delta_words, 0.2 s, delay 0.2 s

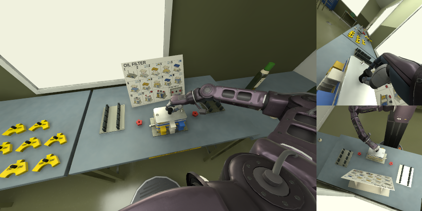R 64 445 340, -34 94 5, -93 -35 9, 10, tips 14 26 104, 13 58 105, 5 38 53, -9 36 47, -17 32 45. Base. Head -20 50. Camera 601, 0 77 64, 100 0 0

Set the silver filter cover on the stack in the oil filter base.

R down 7 near 1 tipaway 0 close 10t501505498i501495499m500499501r500500499l501500500 B500500500
